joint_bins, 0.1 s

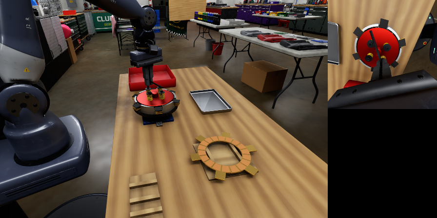R joints -9 22 97 0 61 86, 444 60 960, 0 1 -100, -98 -22 -1, 4. Torso joints 467. Base. Camera 199 -563 1228, 38 77 -51, 89 -46 -4

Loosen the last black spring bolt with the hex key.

128 128 128 128 128 116 0 128 128 128 128
